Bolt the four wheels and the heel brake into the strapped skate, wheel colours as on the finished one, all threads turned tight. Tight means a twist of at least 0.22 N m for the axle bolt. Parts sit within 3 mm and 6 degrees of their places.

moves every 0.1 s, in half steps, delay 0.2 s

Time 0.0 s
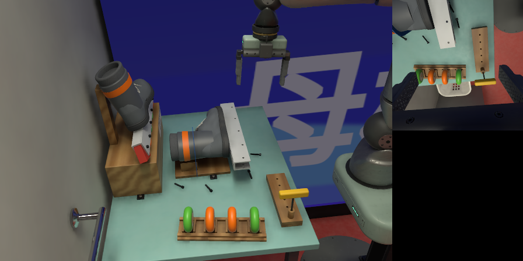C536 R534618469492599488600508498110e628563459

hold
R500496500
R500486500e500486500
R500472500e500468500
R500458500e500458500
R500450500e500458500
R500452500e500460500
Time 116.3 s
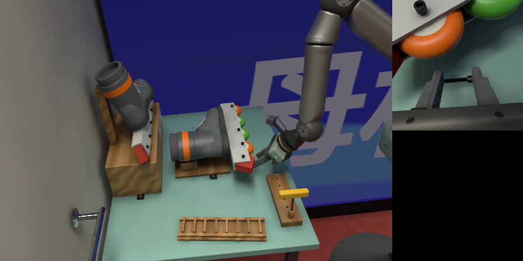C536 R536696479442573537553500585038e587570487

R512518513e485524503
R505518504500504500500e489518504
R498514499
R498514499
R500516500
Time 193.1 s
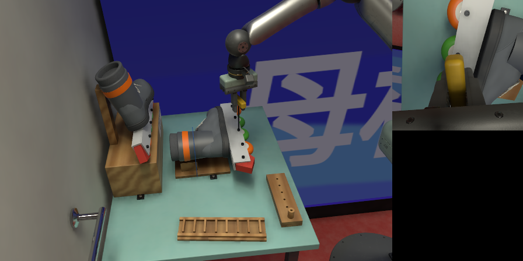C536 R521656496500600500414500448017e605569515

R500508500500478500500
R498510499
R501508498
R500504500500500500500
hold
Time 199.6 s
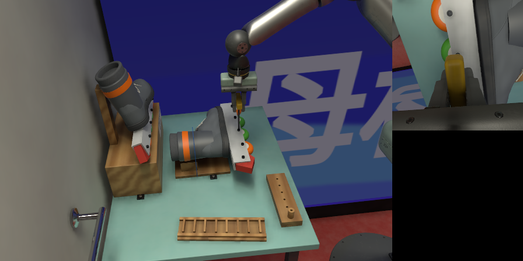C536 R521656496500600500401500484017e605566512

R500502500500426500500
R500504500499454502500
R502508501500478500500
R500510500
hold
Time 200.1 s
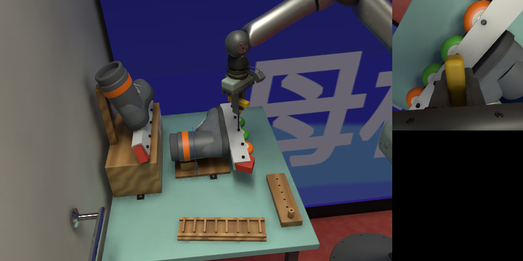C536 R521657496500600500434500425017e605571517

R500504500500500500500
hold
hold
R500502500500546500500
R500502500500590500500
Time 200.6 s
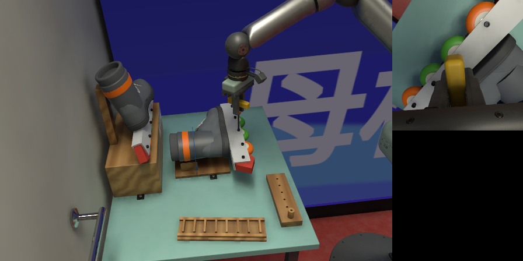C536 R521658496500600500435500424017e605571517

R502502501500606500500e497478473
R502502501500606500500
R500502500501606498500
R500502500501606498500
R500502500501606498500e496484470
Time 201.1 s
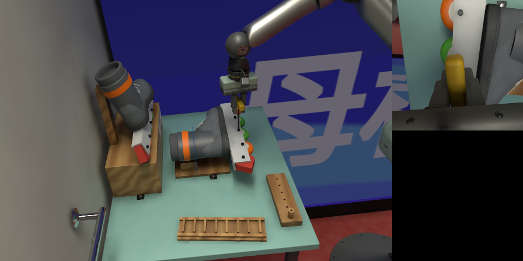C536 R522658496500600499400500499017e604565509

R500502500500606500500
R500502500500606500500
R500502500501606498500
R500502500501606498500
R500502500500606500500e495488472
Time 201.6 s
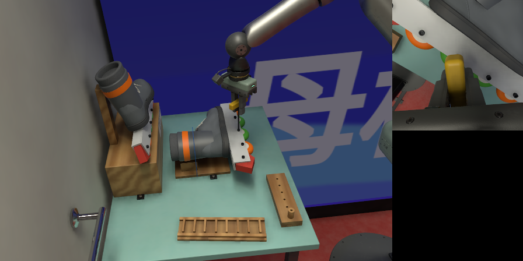C536 R522658496500600499447500585017e603560500

R501502498502606501500
R498502499501604498500
R498502499501606498500
R500502500500606500500
R500502500502606501500e497494476
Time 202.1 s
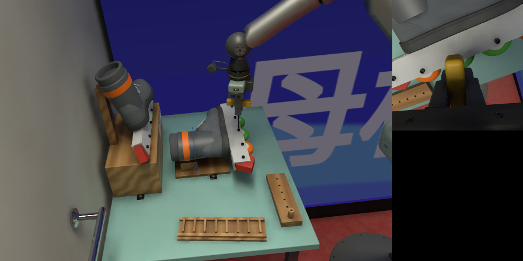C536 R521658496501600500544500590017e601557491

R500502500500606500500
R500502500500606500500
R500502500500606500500
R499502502501604498500
R500502500501604498500
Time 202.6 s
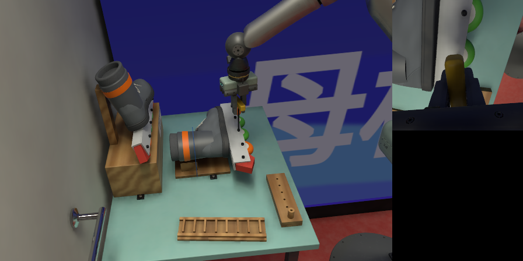C536 R521658496500600500600500509017e600555483

R499502502501606498500
R502502501500606500500e494500476
R502502501502606501500
R500502500503598500500
R500502500501560498500
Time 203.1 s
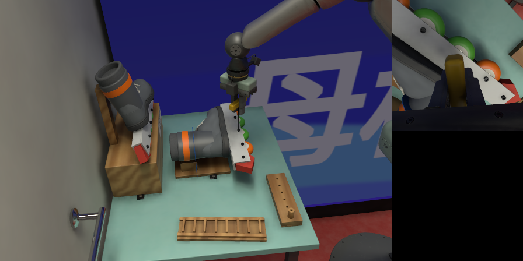C536 R521658496500600499560500420017e598555475

R500502500501520498500
hold
hold
R502494501500492500500
R502488501500478500500
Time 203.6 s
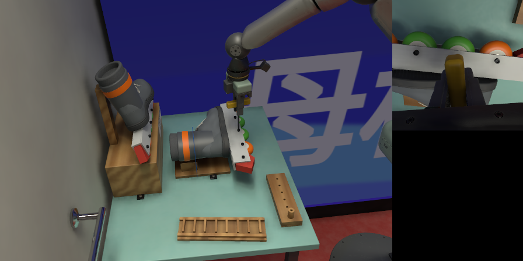C536 R521658496500600500527500404017e597555473

R502488501500444500500
R500496500500410500500
R499500502498396499500e505500534
R500500500498396499500
R498500499500396500500
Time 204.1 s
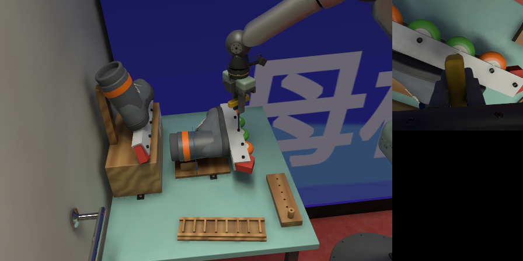C536 R522657496500600500571500429017e599555478

R500500497500396500500
R501500498500396500500e509504532
R500500500500394500500
R500500500500394500500
R500500500500396500500
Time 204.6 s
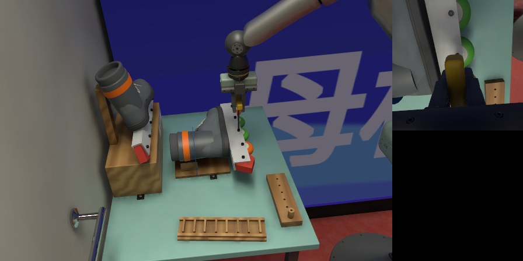C536 R522657496500600500598500522017e601555486

R499500502498396499500
R499500502498394499500
R500500500500394500500e507508535
R501500498500396500500
R500500500500396500500
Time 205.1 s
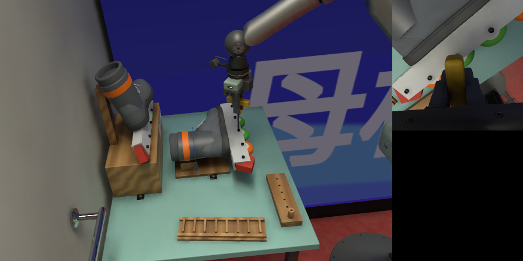C536 R521657496500600500533500594017e602557494

R500500500500394500500
R503500500500394500500
R500500500500396500500e506516536
R499500502498396499500
R499500502498400499500
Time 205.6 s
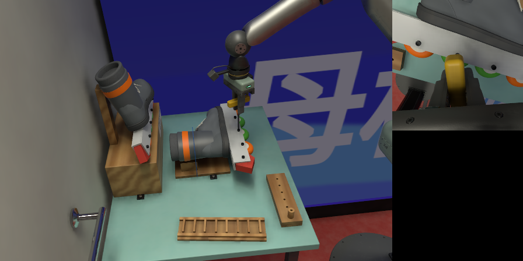C536 R522657496500600500437500578017e604560502

R500502500500424500500
R501504498502452501500
R500508500500478500500
R500510500
R500508500
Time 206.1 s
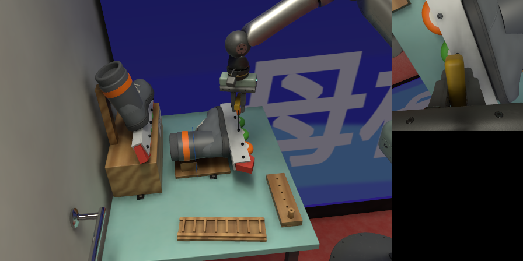C536 R522657496500600500402500519017e604564508

R500502500500500500500
hold
hold
R500502500500546500500
R500502500500592500500
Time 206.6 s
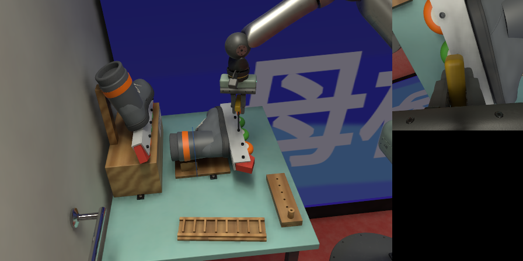C536 R521658496500600500402500518017e604564508

R500502500500608500500e496484470
R500502500500608500500
R500502500500608500500
R500502497503608500500
R500502497503606500500e495490469
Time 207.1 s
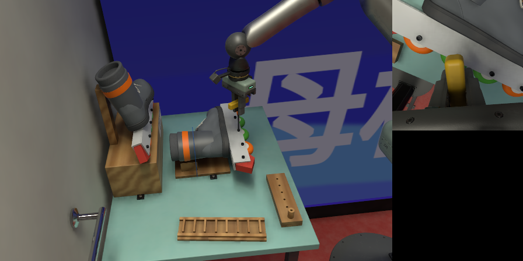C536 R522658496500600499459501591017e603560499

R500502500500606500500
R502502501499608502500
R500502500500608500500
R498502499501608498500
R500502500500608500500
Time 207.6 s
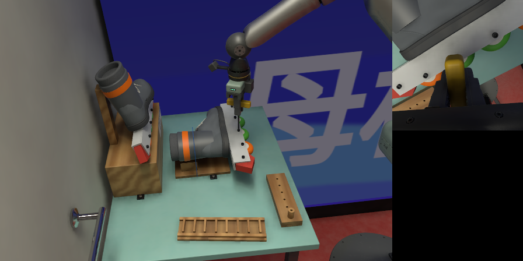C536 R522658496500600500557500582017e601557491

R499502502500608500500
R500502500500602500500e493498478
R499502502501576498500
R500502503500550500500
R500502500500540500500
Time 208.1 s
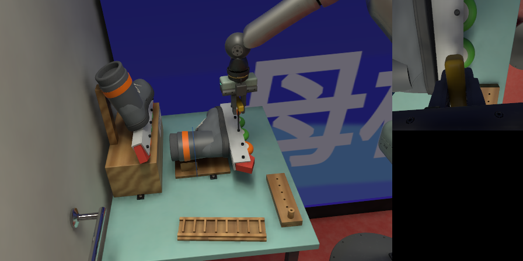C536 R521659496500600500600500503017e599556483

R500502500503536500500
R500502500503536500500
R500502500500534500500
R500502500500522500500
R500502500
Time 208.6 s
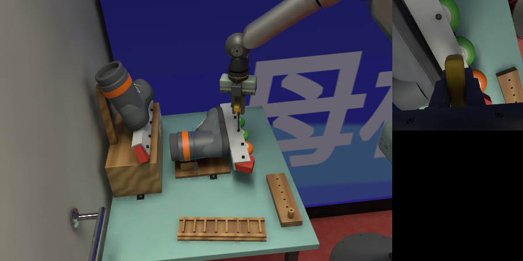C536 R521659496500600500595500469017e599555480

hold
hold
R502502501500508500500
R502502501500512500500
hold
